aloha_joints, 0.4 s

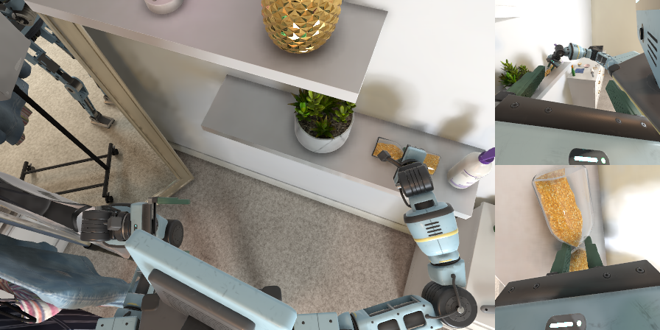R joints 100 84 -66 98 -112 71 -51, 529 -588 32, 64 -23 -73, 66 -32 68, 26. L joints 86 -12 7 125 89 -105 172, 303 39 281, -9 -99 -7, -93 11 -35, 110. Torso joints 470. Camera 121 -186 1075, 38 8 -92, -6 -99 -11
[1.497, -0.218, 0.114, 2.188, 1.560, -1.838, 3.007, 1.00, 1.754, 1.462, -1.143, 1.702, -1.958, 1.240, -0.895, 0.23, 0.470]

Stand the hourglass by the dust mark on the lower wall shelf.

[1.497, -0.218, 0.115, 2.189, 1.561, -1.838, 3.008, 1.00, 1.753, 1.462, -1.143, 1.703, -1.960, 1.241, -0.894, 0.35, 0.470]
